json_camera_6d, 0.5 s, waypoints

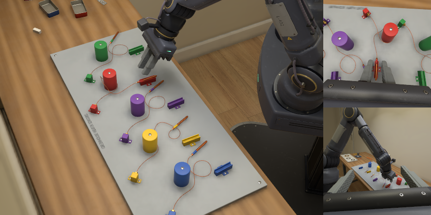R 158 -486 1327, -27 76 -59, -95 -32 2, 110. L -51 -117 1341, -46 72 52, -40 -69 60, 20. Camera 993, 1 -66 -75
{"right": {"position": [0.158, -0.486, 1.327], "rotation": [0.176, -0.561, -0.809, -0.947, -0.320, 0.016], "gripper": 0.110}, "left": {"position": [-0.051, -0.117, 1.341], "rotation": [-0.794, -0.065, -0.605, -0.400, -0.693, 0.600], "gripper": 0.020}}

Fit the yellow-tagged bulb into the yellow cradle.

{"right": {"position": [0.158, -0.487, 1.328], "rotation": [0.177, -0.560, -0.809, -0.947, -0.321, 0.016], "gripper": 0.110}, "left": {"position": [-0.046, -0.125, 1.337], "rotation": [-0.770, -0.096, -0.631, -0.408, -0.686, 0.602], "gripper": 0.020}}
